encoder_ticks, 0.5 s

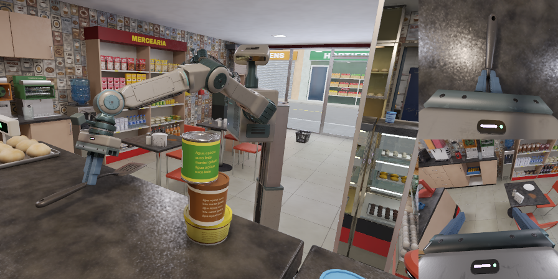R joints 42 110 127 71 -95 -113, 390 -567 341, 61 -62 -50, -71 -70 1, 110. L joints -60 144 42 -31 55 32, 721 714 51, 21 31 -93, 81 -59 -1, 8. Torso joints 888. Camera 537 1405 337, -18 -95 -24, -98 17 5
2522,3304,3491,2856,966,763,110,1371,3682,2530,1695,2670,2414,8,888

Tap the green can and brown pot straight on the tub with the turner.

2523,3302,3491,2855,964,762,110,1371,3650,2470,1679,2647,2093,0,888
